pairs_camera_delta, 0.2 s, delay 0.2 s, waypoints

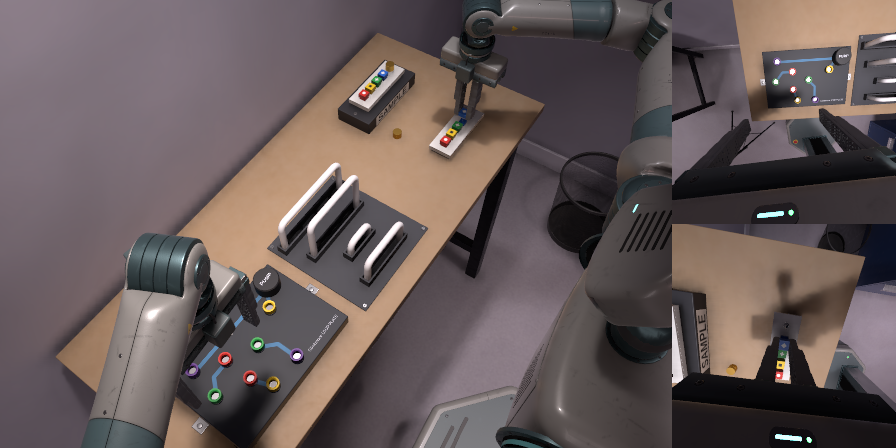R 290 -256 1345, 5 55 84, 81 47 -36, 18. L -161 188 843, 6 54 84, 52 -73 44, 128. Base. Camera 1065, -6 -54 -84

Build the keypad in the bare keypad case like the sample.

R: position x=+0 y=+3 z=+3 rotation rx=+0.1 ry=-0.4 rz=-0.4 grip=-17 | L: position x=+0 y=+0 z=+0 rotation rx=+0.1 ry=+0.0 rz=+0.0 | base forward=+0 left=+0 turn_left=+0.0
